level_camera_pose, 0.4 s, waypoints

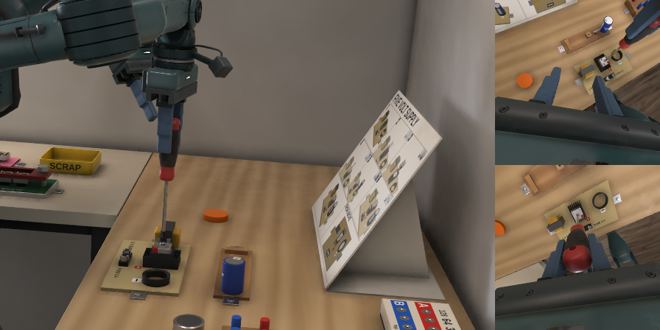R -101 313 1269, -1 100 1, -25 0 -97, 32. L -126 297 1429, 49 76 -43, -66 0 -75, 50. Base. Camera 1346, 2 26 97, 100 -7 0
R475578567499600501475500403032 L469574607549576457434500425050 B500500500

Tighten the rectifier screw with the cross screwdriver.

R474580567500600500550500413020 L468574607
